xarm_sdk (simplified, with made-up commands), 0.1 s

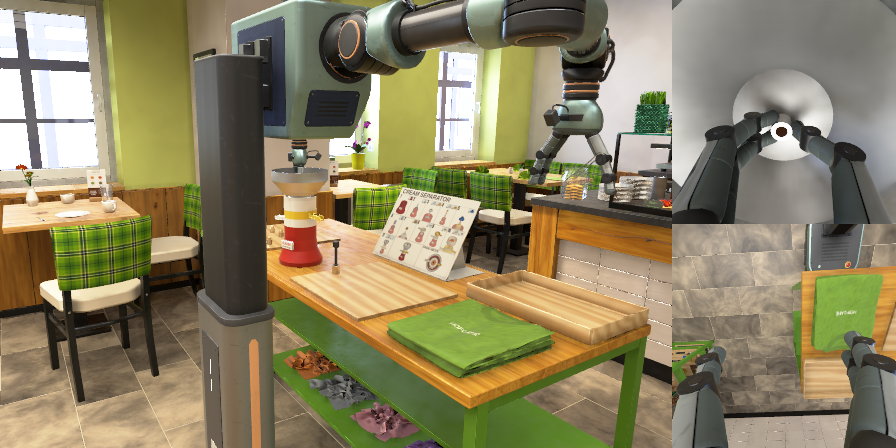R 392 -429 440, 0 0 -100, 0 100 0, 126, tips 0 -75 146, 12 74 147, -12 74 147. L 415 683 288, 2 2 -100, -36 -93 -2, 10, tips 0 14 144, 12 -13 146, -12 -12 145. Base. Camera -482 -1002 562, 52 83 -21, 85 -53 0
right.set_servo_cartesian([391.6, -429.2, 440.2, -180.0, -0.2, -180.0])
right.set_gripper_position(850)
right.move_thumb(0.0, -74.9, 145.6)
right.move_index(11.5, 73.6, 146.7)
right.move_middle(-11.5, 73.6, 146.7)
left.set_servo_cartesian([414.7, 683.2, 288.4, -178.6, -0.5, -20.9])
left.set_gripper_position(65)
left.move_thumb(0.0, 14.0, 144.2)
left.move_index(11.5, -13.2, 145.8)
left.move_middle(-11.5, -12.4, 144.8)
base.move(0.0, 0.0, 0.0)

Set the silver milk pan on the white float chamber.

right.set_servo_cartesian([391.9, -429.4, 440.0, -180.0, -0.2, -180.0])
left.set_servo_cartesian([415.4, 683.1, 284.0, -178.5, -0.5, -21.0])
left.set_gripper_position(3)
left.move_thumb(0.0, -1.5, 137.2)
left.move_index(11.5, 0.8, 139.9)
left.move_middle(-11.5, -1.5, 139.9)
